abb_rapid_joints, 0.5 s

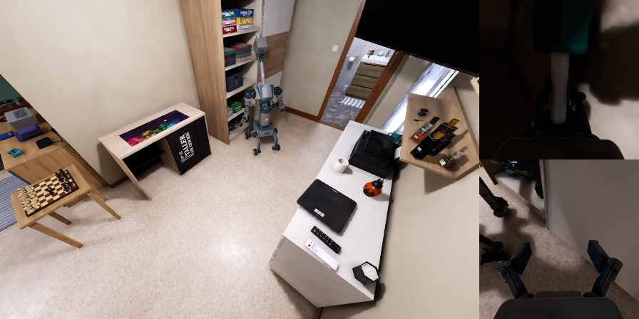R joints 31 23 15 80 80 -88 79, 505 -307 361, 25 81 -54, 97 -23 11, 96. L joints 29 -2 41 48 18 4 92, 410 486 110, 55 51 -66, -23 -66 -71, 27. Torso joints 26. Base. Camera -1954 974 1789, 67 -20 -71, -29 -96 0
T_ROB_R: MoveAbsJ [30.6,23.2,15.1,79.6,80.0,-88.3,78.7], vmax, fine, tool0;
T_ROB_R: g_MoveTo 96.0;
T_ROB_L: MoveAbsJ [28.7,-1.8,40.9,48.0,18.4,4.0,92.1], vmax, fine, tool0;
T_ROB_L: g_MoveTo 27.0;
Set_torso [26.4];
Set_base [0.0,0.0,0.0];

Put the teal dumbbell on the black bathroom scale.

T_ROB_R: MoveAbsJ [30.5,23.2,15.1,79.5,80.1,-88.3,78.5], vmax, fine, tool0;
T_ROB_L: MoveAbsJ [18.3,-9.1,39.8,70.5,18.7,-6.7,90.2], vmax, fine, tool0;
T_ROB_L: g_MoveTo 0.1;
Set_base [-0.1,0.1,0.0];
